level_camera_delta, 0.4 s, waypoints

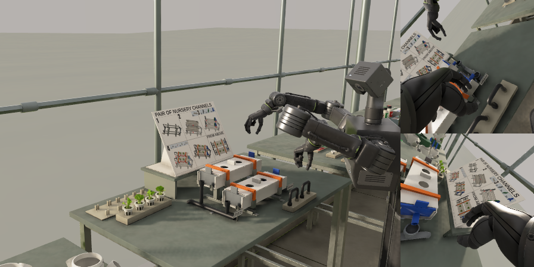R 272 489 2030, -13 99 -3, -98 -14 -17, 27, tips 12 19 104, 20 59 106, 6 60 106, -8 34 56, -18 33 50. L 451 558 1709, 0 100 0, 52 0 -85, 30, tips 13 -18 104, 20 -60 105, 6 -61 105, -8 -34 55, -18 -33 50. Base. Camera 1545, 0 24 97, 100 -2 0

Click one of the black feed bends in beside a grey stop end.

R499499498500500500501t500500500i500500500m500499500r500500499l500500500 L504621501500502500501t500500500i500500500m499500500r500500500l500500500 B500500500
